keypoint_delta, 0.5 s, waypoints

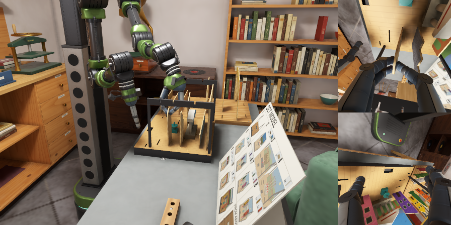R -143 403 1015, 11 83 55, -18 -53 83, 126, tips 0 -75 145, 12 74 146, -12 74 146. L -1 374 939, -21 91 -36, 96 12 -24, 0, tips 0 9 144, 12 -6 146, -12 -6 146. Base. Camera 529, 0 38 93, 100 0 0

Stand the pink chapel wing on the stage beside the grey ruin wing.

Ri500500500m500500500 L500500500512502497488499503t500510501i500490501m500490501 B500500500
